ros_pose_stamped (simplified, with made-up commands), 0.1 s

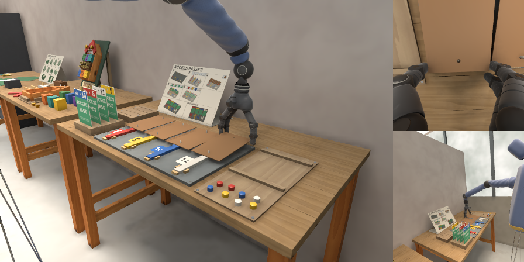R 940 -427 38, -7 0 -100, 2 100 0, 131, tips 0 -78 177, 15 78 178, -15 73 179. Base. Camera 111 -1090 444, 63 70 -35, 74 -67 -1
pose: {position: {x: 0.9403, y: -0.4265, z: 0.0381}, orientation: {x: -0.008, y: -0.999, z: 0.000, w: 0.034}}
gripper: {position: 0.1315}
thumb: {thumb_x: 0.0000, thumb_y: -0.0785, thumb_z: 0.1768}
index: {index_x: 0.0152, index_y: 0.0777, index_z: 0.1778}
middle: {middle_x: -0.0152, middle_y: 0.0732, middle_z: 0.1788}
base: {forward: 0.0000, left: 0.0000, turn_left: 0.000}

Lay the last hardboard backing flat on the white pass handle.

pose: {position: {x: 0.9396, y: -0.4269, z: 0.0351}, orientation: {x: -0.008, y: -0.999, z: 0.000, w: 0.033}}
gripper: {position: 0.1283}
thumb: {thumb_x: 0.0000, thumb_y: -0.0775, thumb_z: 0.1768}
index: {index_x: 0.0152, index_y: 0.0767, index_z: 0.1778}
middle: {middle_x: -0.0152, middle_y: 0.0733, middle_z: 0.1789}
base: {forward: 0.0000, left: 0.0000, turn_left: -0.001}
